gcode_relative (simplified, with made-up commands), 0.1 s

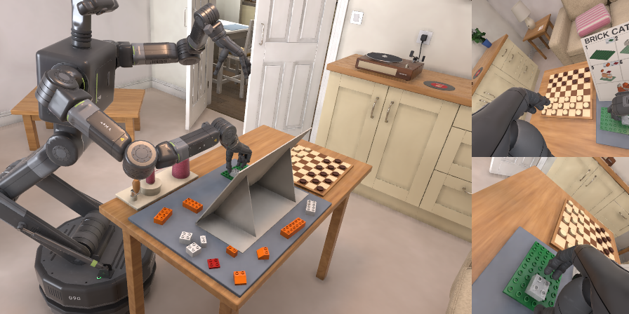R 606 -38 62, 0 0 -100, 62 78 0, 46, tips 15 16 124, 24 77 126, 6 77 125, -10 41 61, -22 40 56. L 558 102 385, 0 0 -100, -100 0 0, 96, tips 15 12 123, 21 -106 124, 4 -106 125, -13 -107 122, -28 -104 102. Base. Camera 602 -1256 785, 0 87 -49, 100 4 8

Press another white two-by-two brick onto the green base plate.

T1 G91 G1 X-7.3 Y-19.0 Z7.8 A0.0 B-0.1 C2.9 S45.8
T1 M100 (thumb) -0.1 1.0 0.0
T1 M100 (ring) 0.1 0.4 1.1
